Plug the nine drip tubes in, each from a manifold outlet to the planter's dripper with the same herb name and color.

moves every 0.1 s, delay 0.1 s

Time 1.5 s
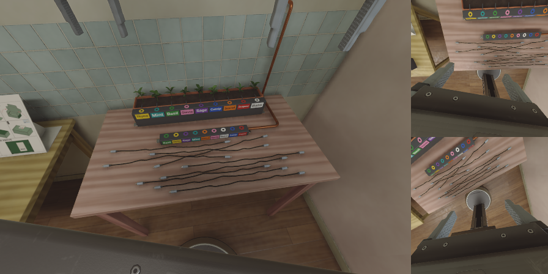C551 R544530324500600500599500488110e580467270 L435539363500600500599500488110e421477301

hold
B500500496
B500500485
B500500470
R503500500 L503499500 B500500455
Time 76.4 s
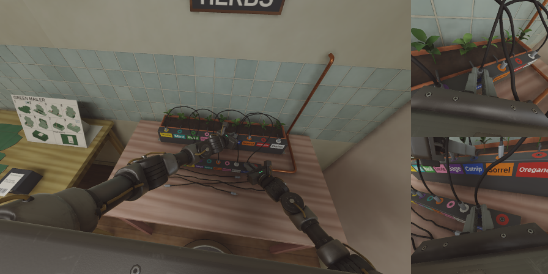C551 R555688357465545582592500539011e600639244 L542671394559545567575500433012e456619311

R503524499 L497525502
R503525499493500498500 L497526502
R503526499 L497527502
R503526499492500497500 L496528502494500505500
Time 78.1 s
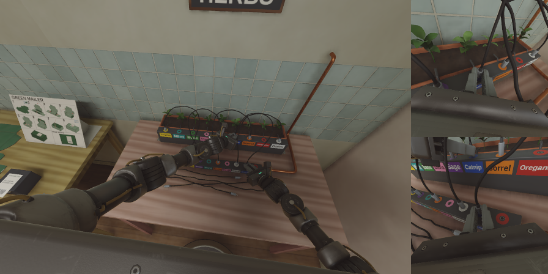C551 R554688355465546582592500540011e599639241 L541672392560546566574500433012e454620307

R500499500501500500500 L500499499500500499500
hold
R500500499 L499500499500500500500
R500496497500500498500 L498493498502500502500
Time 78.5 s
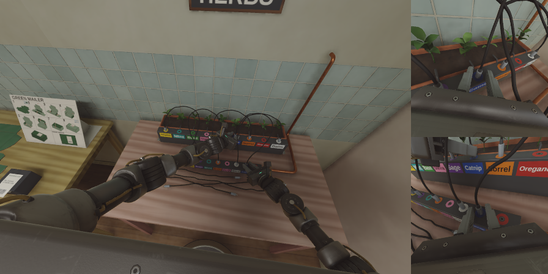C551 R554688355465545582592499540026e599639241 L542672392560545566574499433030e454620308

R501491494501500495500 L497484496505500504500
R502484489502501491500 L494470492509500508500
R504477484502501486500 L491457487513500511500e470498506
R506471481501500482500 L484450481515501515500
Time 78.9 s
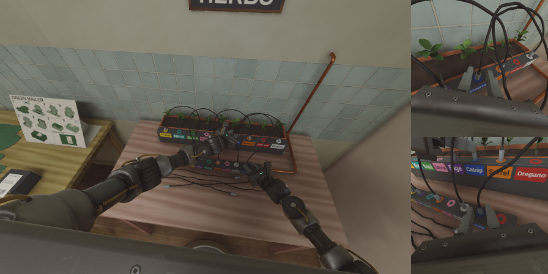C551 R555684353469547583592492539026e600639237 L540664390557544570574509433030e448621307

R509470480499500479500 L478450477515502519500
R514471481497499477500 L470455472513502523500
R516474482495498476500 L463463469511503524500
R519479483492497475500 L456475467508504526500e461478515
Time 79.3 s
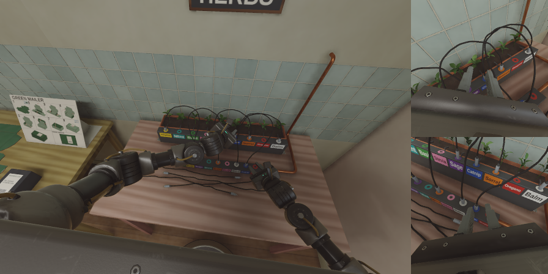C551 R559671345484555582585465540026e606638231 L531643380547543577565542437030e432617312

R521484485490497474500 L450487465505504527500
R523490488488496475500 L447499464501504527500
R524495491486495477500 L446510465498503526500
R525500494484495479500 L447519466496503526500
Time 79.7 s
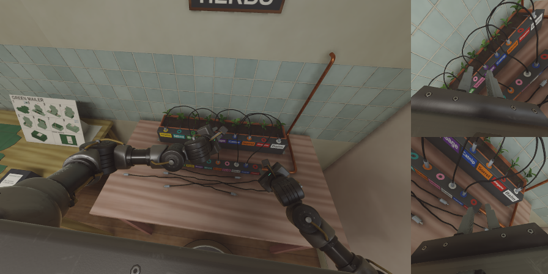C551 R568664338502568573565443551026e610635234 L511637364533553578539567438030e415609316

R525505496484495480500 L448525468494503525500
R524509497483494481500 L449531469492503523500
R523511497482494483500 L449536470490502523500
R520515497481494484500 L451540471488502522500e484525461
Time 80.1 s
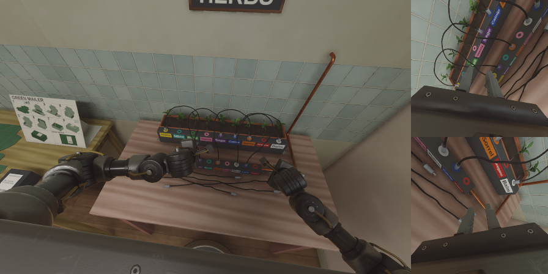C551 R578665335519580557542441569026e613633242 L488646350515568572511571430030e402615305

R520517499480494485500 L453542472486501522500e488522463
R520521501479493486500 L456546474484500521500e495522463
R519524501477492487500 L460547477482499520500
R518526502476492489500 L464548480480498519500
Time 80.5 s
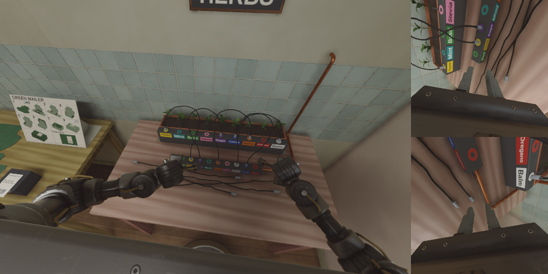C551 R587673335534588534522457588026e606635249 L468664338492583556488555417030e397625288

R514528501476493491500 L468547482479497517500
R510526501478494493500 L476541486479496514500
R507522501482494496500 L485532491481495511500
R504519501486496498500 L492524495484495508500
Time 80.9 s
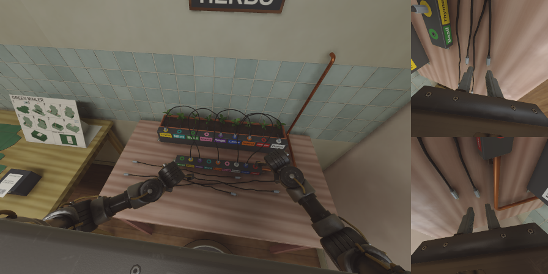C551 R594685335545589507507488599026e598635259 L454684330470591528482523404030e405635275

R503515500488497499500 L496517497488496505500
R501510500492498499500 L498511498492497503500
R500506500495499500500 L499507499495498502500
hold
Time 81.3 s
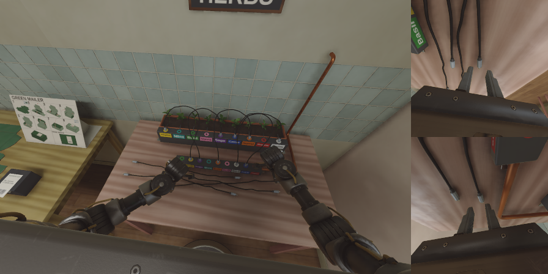C551 R595691335547588493502507600026e593634266 L451692328461592508487502401030e414639273

L500500500499499500500
hold
L500500500500500500500
R500501500500499500500 L500501500501501501500
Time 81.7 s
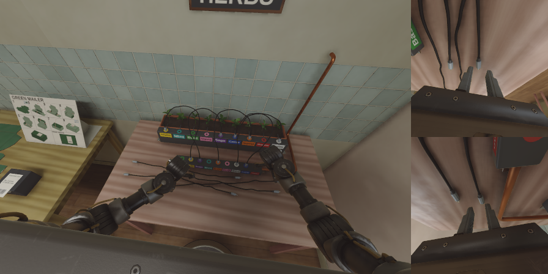C551 R595692336546588492502509600026e592634267 L452693328460592504488500401030e416639274

R500506502500496499500 L500505503501502504500
R501511504500494499500 L500509505501503507500
R501512504 L501511503501503506500
R500511502 L501511501
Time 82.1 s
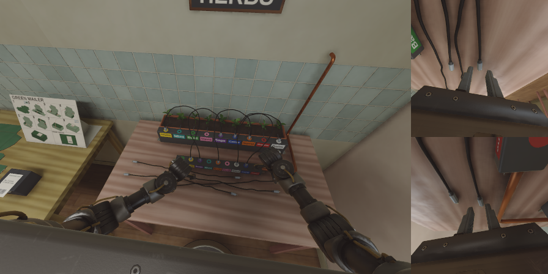C551 R595694337548588494497509600026e593634267 L452695329455589507485500401030e417638277

R499509500 L500510500
R499507499 L499507499
R500505500 L500505499
R500503500 L500503500
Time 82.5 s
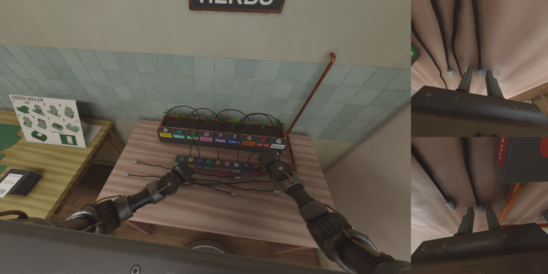C551 R595699337548588494496509600026e592634268 L452699329453588508484500401030e418638277

hold
hold
R500502500500500500474
hold
